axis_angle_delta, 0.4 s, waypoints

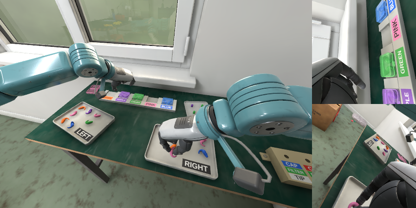R 431 9 56, 0 0 -100, 18 98 0, 0, tips 16 35 124, 16 55 125, 7 44 66. L 672 268 70, 38 39 -84, -72 69 -1, 40, tips 15 -9 124, 15 -84 125, 7 -43 74. Base. Camera 283 19 357, 72 17 -68, 23 -97 0

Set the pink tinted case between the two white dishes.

right position: 0.0 0.0 0.0; thumb: 0.1 0.6 -0.2; index: 0.1 -0.5 -0.2; middle: 0.0 0.0 0.0
left position: 0.2 3.9 0.3; rotation: -0.20 0.10 0.97 28.9; gripper: 4.0; thumb: 0.0 0.0 0.0; index: 0.0 0.0 0.0; middle: 0.0 0.0 0.0
